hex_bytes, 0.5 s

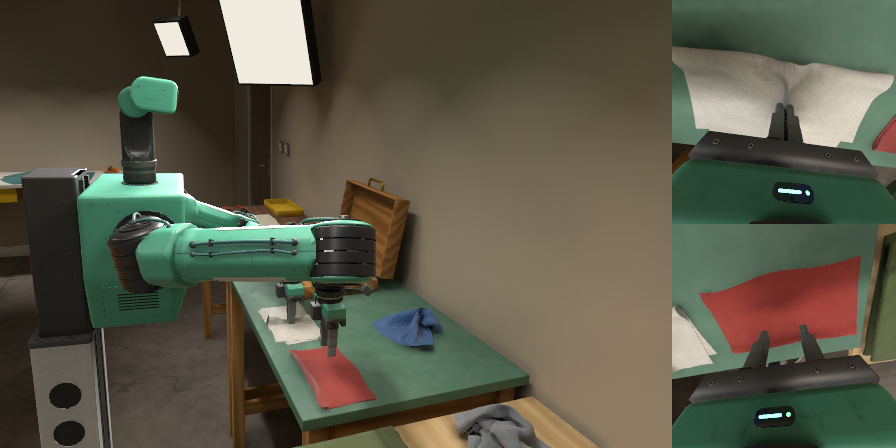R 0 571 1103, 0 100 0, 32 0 -95, 44. L -114 633 1385, 0 100 0, 35 0 -94, 2. Base. Camera 648, 1 24 97, 100 -3 0

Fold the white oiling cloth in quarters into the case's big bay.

8008008008008008009907FF7FB827800800800FA2800800800
